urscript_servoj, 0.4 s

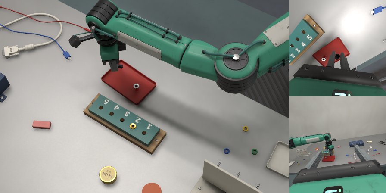R joints 19 23 9 137 -117 68 -10, 535 -212 314, 75 66 -7, 67 -75 2, 110. L joints 80 18 -82 66 80 -92 -144, 716 99 71, -3 1 -100, -18 -98 0, 17. Torso joints 608. Camera 787 958 1223, -9 -53 -84, -96 26 -6
servoj([0.3273, 0.4030, 0.1602, 2.3878, -2.0409, 1.1941, -0.1669]) # right
rq_move(0) # right
servoj([1.3926, 0.3173, -1.4289, 1.1524, 1.3928, -1.5999, -2.5049]) # left
rq_move(216) # left
set_torso([0.608])

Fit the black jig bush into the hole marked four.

servoj([0.3277, 0.4028, 0.1593, 2.3870, -2.0421, 1.1941, -0.1668]) # right
servoj([1.3969, 0.4798, -1.4286, 1.4367, 1.1601, -1.4643, -2.0852]) # left
rq_move(255) # left
